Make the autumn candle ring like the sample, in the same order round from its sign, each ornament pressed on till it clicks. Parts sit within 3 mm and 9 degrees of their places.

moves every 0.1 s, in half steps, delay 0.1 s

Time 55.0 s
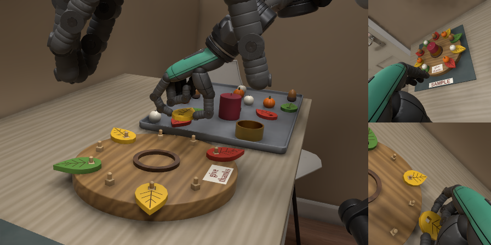C519 R508558420501600500405501530023t517521607i517572607m507545563r490542556l478542551e569502490 L502514315500600500600500492096t515512623i521394624m504394625r487393622l472396602e576496251

R525510462500522500500e458514461
R518514475500514500500
R508510488500506500500
R503502497
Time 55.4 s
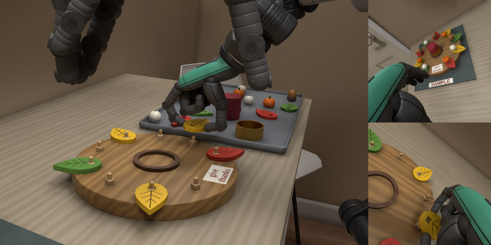C519 R513560411500600500411500545023t517521607i517572607m507545563r490542556l478542551e560506482 L502514315501600500600499492096t515512623i521394624m504394625r487393622l472396602e576496251

hold
hold
hold
R500504500497502499500
R500508500493504499500
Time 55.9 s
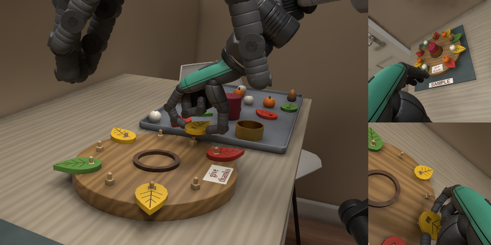C519 R513560411500600500411500546023t517521607i517572607m507545563r490542556l478542551e560507481 L502514315500600500600500492096t515512623i521394624m504394625r487393622l472396602e576496251

R500510500
R500510500
R500510500
R500510500
